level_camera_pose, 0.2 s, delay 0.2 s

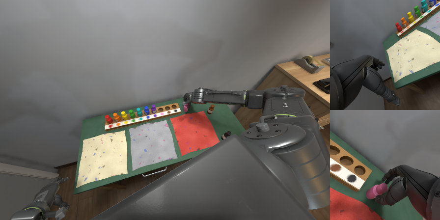R 146 627 490, 0 100 0, -20 0 98, 39, tips 12 13 105, 20 65 106, 6 65 105, -8 34 55, -18 33 50. L -383 563 5, 0 100 0, 47 0 -88, 81, tips 13 10 103, 18 -89 104, 3 -90 105, -11 -90 102, -24 -88 86. Base. Head -28 55. Camera 1500, 0 82 57, 100 0 0
R536657373500600500480500598039t500500500i500500500m500500500r500500500l500500500 L404641251500600500547500412081t500500500i500500500m500500500r500500500l500500500 B500500500 E500500

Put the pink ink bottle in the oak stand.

R536657373500600500480500598026t500507500i500491500m500493500
